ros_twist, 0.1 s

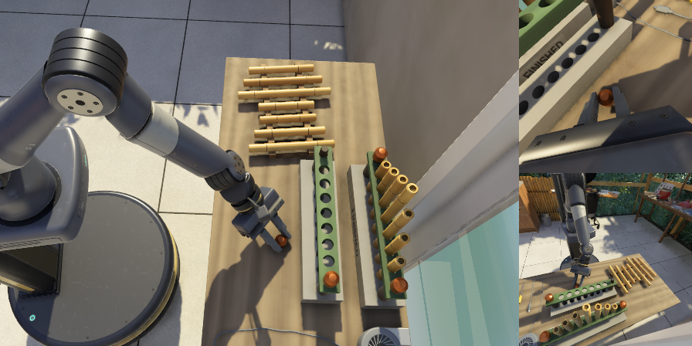R 621 -177 19, 49 -51 -71, -72 -69 0, 27. Base. Camera 508 -436 903, 9 44 -89, 99 -15 3

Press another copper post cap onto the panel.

twist: {linear: {x: 0.000, y: 0.000, z: 0.000}, angular: {x: 0.00, y: 0.00, z: 0.00}}
gripper: {position: 0.001}
cmd_vel: {linear: {x: 0.000, y: 0.000}, angular: {z: 0.00}}
